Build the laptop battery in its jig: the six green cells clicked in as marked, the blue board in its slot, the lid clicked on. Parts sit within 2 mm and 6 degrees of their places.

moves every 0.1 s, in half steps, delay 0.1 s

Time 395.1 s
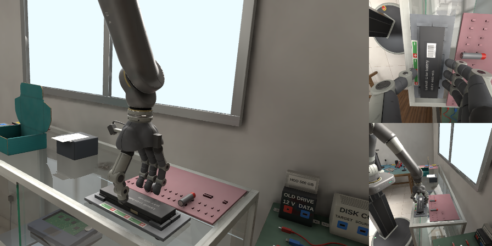C512 R475575402500600500556500583064t500455676i530543678m500542678r470543678e443425354

Rt500508500i500492500m500492500r500491500
Rt500512500i500488500m500488500r500488500
Rt500512500i500488500m500489500r500488500
Rt500512500i500488500m500489500r500487500
Rt500505500i500498501m500498501r500499500
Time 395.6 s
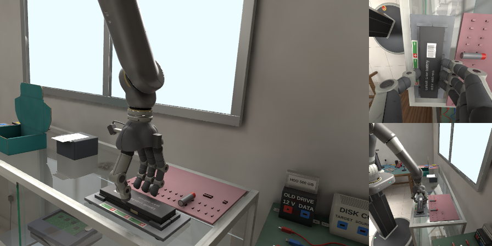C512 R475575402500600500556500583043t500465676i530531678m500531678r470531678e443425354

Rt500509498i500496500m500496500r500495499
Rt500503500i500497500m500497500r500496500
Rt500505500i500494500m500495500
Rt500501501i500499500m500499500r500499500
Rt500512496i500493498m500494498r500494498
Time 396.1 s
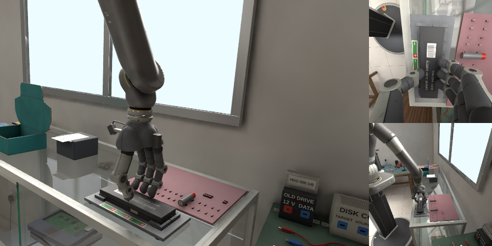C512 R475575402500600500556500583029t500473676i530525678m500525678r470524678e443425354

Rt500502500i500498500m500497500r500499500
Rt500507498i500495499m500496499r500495499
R500502500t500496502i500501501m500500501r500501501
R500510500
R500516500
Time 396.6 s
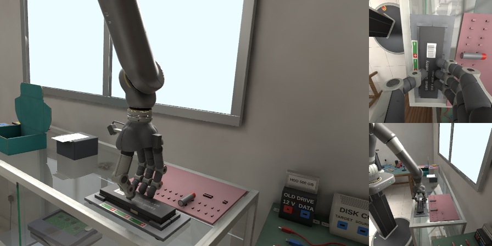C512 R475576402500600500556500583020t500478675i530521678m500522678r470521678e443425354

R500520500
R500526500
R500532500r500502501
R498534499t500498501i500502501m500501501
R498534499m500502501r500503501
